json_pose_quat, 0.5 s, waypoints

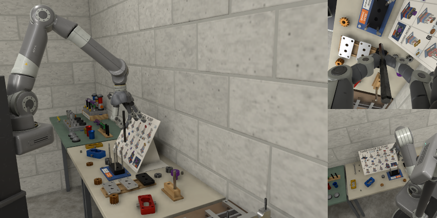R 434 -262 274, 4 -1 -100, 96 -26 4, 4, tips 0 -15 175, 30 109 170, 0 13 177, -30 109 170. Base. Camera -706 -1123 645, 86 47 -21, 48 -88 -3
{"arm": {"position": [0.434, -0.262, 0.274], "rotation": [0.017, 0.794, 0.608, 0.010], "gripper": 0.004, "thumb": [0.000, -0.015, 0.175], "index": [0.030, 0.109, 0.170], "middle": [0.000, 0.013, 0.177], "ring": [-0.030, 0.109, 0.170]}, "base": [0.000, 0.000, 0.000]}

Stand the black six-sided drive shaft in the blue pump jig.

{"arm": {"position": [0.448, -0.179, 0.219], "rotation": [0.021, 0.813, 0.581, 0.013], "gripper": 0.000, "thumb": [0.000, 0.006, 0.165], "index": [0.030, 0.109, 0.169], "middle": [0.000, -0.019, 0.159], "ring": [-0.030, 0.109, 0.169]}}
